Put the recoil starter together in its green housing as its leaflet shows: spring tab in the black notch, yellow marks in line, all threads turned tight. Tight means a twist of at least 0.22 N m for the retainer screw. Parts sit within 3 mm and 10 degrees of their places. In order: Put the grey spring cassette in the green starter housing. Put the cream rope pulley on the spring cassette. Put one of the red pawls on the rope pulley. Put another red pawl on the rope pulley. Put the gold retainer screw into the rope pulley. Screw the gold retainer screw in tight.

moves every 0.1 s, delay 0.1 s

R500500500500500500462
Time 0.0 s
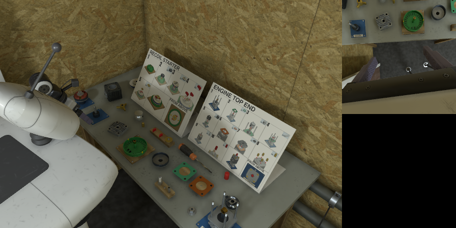C540 R404698490536589529576490435110e336713436

R504501498e499495496
R509503496e498494494
R521506491500501500500e499494499
R534511486500502500500e501489501
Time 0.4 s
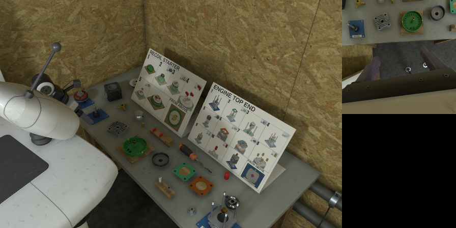C540 R407698489536589529576490435089e336711435

R547514482500504500500e502484505
R555517477500505500500e505485515
R560519475500507500500e510485527
R562519475500509501500
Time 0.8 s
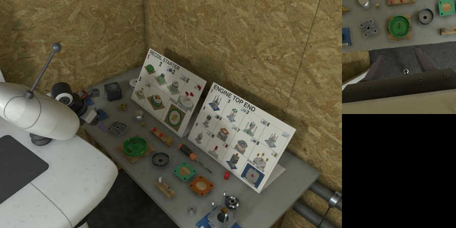C540 R427704482537589527572491431072e337706438

R562519475500511501500
R561519474500512501500
R561519474500513500500
R562518474500514501500
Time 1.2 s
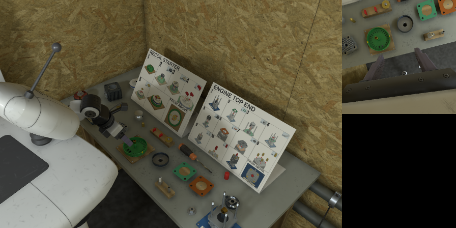C540 R452713472538590521561493421072e345696454

R562518475500514501500e551471552
R562519474500515501500e559476552
R561520473501515500500e565478547
R561520473501516500500
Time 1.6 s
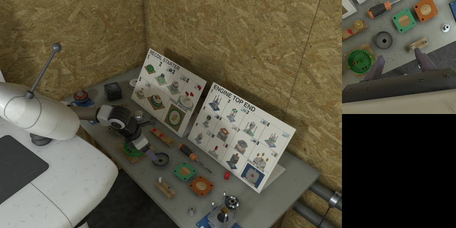C540 R478721461540591513544494410072e365684474

R561520474501516501500e575484536
R561520474501517501500e580493531
R562520474501517501500e584511531
R562520474501517500500e584519524
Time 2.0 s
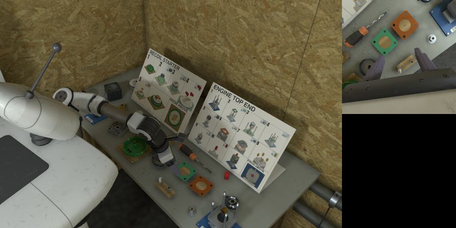C540 R503729451540591505523496403072e396677490

R561521474501518500500e579516513
R560522474501518501500e574511504
R560522474502518501500
R560524475502519500500
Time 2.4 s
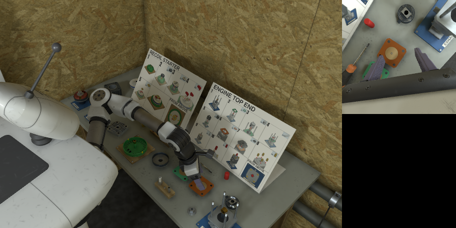C540 R527738441538592497498497400072e428683496

R556524477502518500500
R549524479502516500500
R536521484501512500500
R521519491500507500500
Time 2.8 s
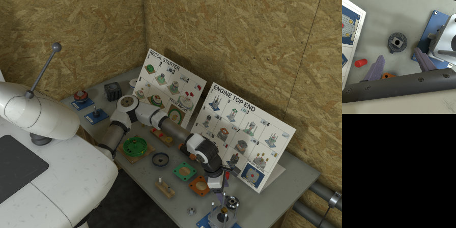C540 R549748432536593490474500403072e454689492

R510513497500503499500
hold
hold
hold
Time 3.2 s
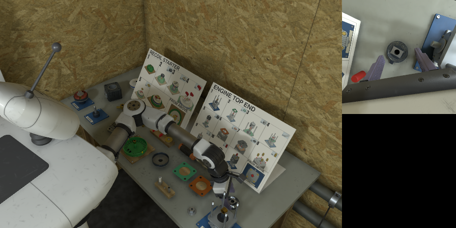C540 R553752430536593489470500405072e460693491

R508501500
R514502499
R512505499
R506508500
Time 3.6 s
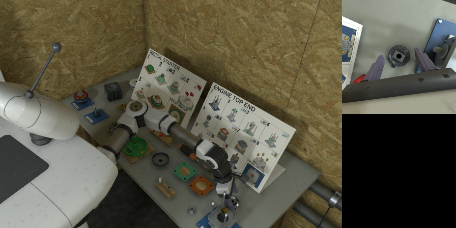C540 R556753430536593488470500405072e462693490

R502510500
R501510500
R500506500
hold
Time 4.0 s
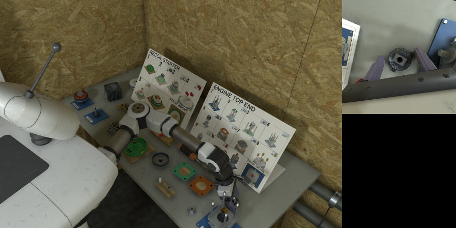C540 R557756430536593488470500405072e464695489

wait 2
R500501500500500500460
R500500500500500500460
R500500500500500500460
hold
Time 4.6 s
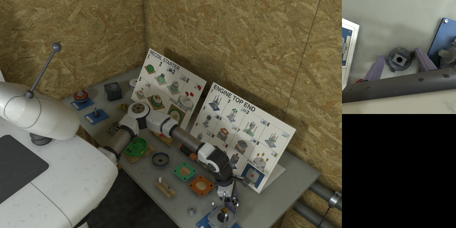C540 R557757430536593488470500405072e464695490

hold
R500500500500500500460
R500500500500500500490
R500500500500500500490
R499493501500500500490
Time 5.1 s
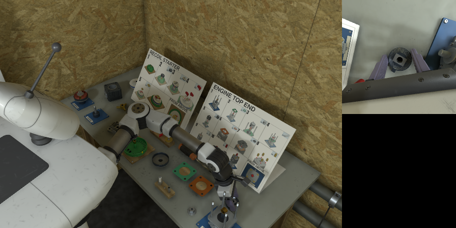C540 R557757430536593489470500405055e464695490

R497479503500499500500
R490465509500495500500
R479457517500489500500
R467458526500483501500
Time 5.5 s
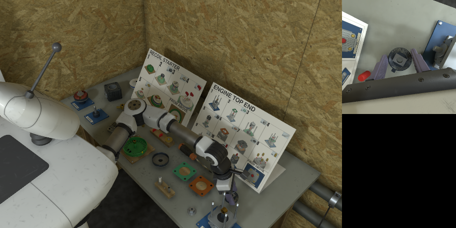C540 R554747432537593490475500403055e461691490

R458465532500479501500
R453474536500477501500
R450482538500476500500e445492509
R449487540500475500500e445506510
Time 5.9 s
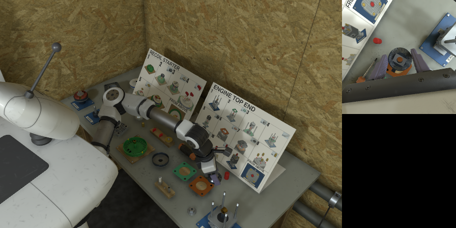C540 R536733446538593502505500400055e442680493

R448490541500474501500e444505506
R448493541500474501500e442498500
R447495540500474501500e439495495
R446498540500474500500e440497490
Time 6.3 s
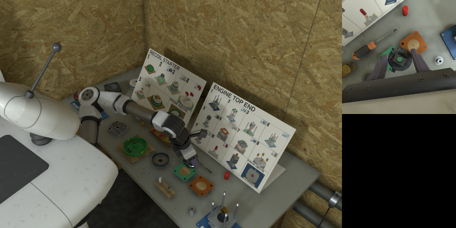C540 R515729462535593515540500408055e418681496

R446500541500474500500e440499486
R446502541500474501500e443501484
R446503540500473501500e447503481
R446504540500473500500
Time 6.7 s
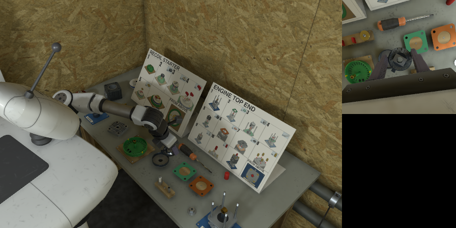C540 R492729478527593526571500429055e393681490

R446506540500474500500
R447508539500475501500
R448510538500475501500
R452511535500477501500
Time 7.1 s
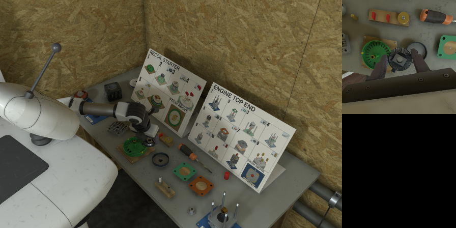C540 R470732494515593534592500460055e373683480

R458511530501480500500
R470512521501485500500
R483513512500492500500
R493510505500497501500
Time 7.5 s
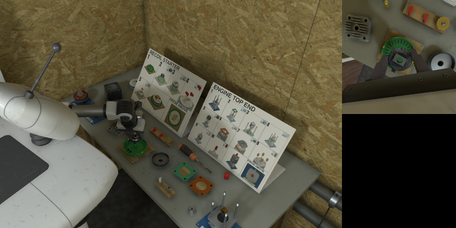C540 R454737505506593537599500485055e362685472

R498505502
R500501500500500500500
hold
hold
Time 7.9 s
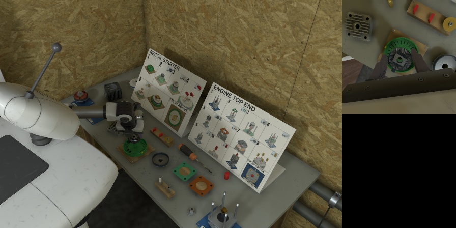C540 R453739506505593537599500486055e361686471

R500503501500499500500
R500506502
R500508501
R500509500
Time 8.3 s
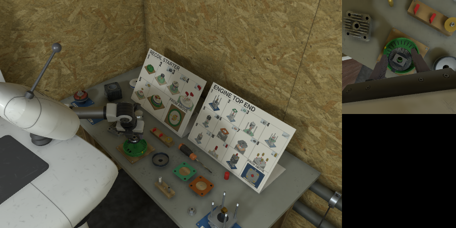C540 R453741506505593537599500487055e361687472

R500509500
R500509500
hold
hold
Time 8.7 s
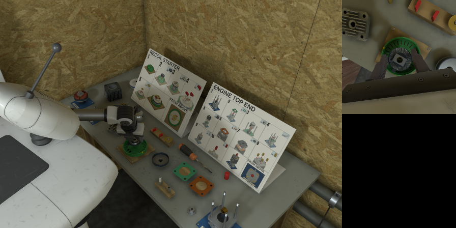C540 R453745506505593537599500487055e361689472

hold
R500509500
R500518500
R501520500
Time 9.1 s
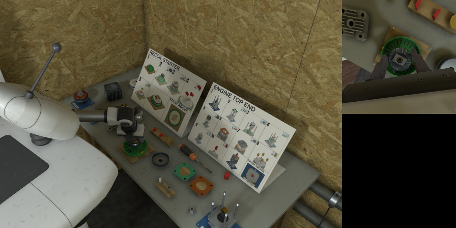C540 R453747506505593537599500487055e361689473

R500516500
R500512499
R500509499
R500505500
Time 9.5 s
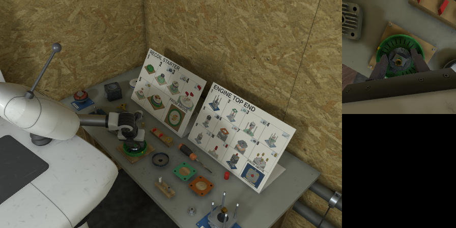C540 R453754506505593537599500487055e361692474

R500503500500500500500
hold
hold
R500503500500500500511
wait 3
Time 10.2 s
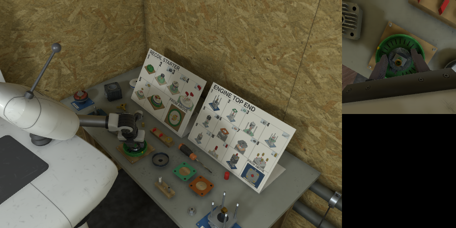C540 R453754506505592538599500487055e361693474

hold
hold
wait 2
R500489500
R500478500
